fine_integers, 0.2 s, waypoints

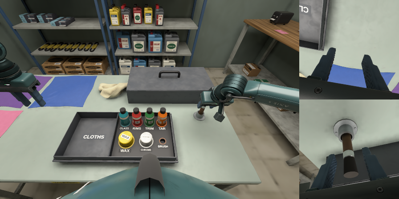R 509 -258 99, 43 0 -90, 0 100 1, 47. L 445 439 187, 0 1 -100, 2 100 1, 48. Base. Head 0 45. Camera 111 0 539, 71 0 -71, 0 -100 0
50945,-25848,9900,72,26989,73,4666,44549,43874,18655,-254,-31373,-125,4782,0,0,0,3,7856

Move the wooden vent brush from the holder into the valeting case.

51859,-25953,8448,43,26983,-38,4266,44554,43874,18652,-253,-31371,-124,4782,-11,-4,0,-8,7836
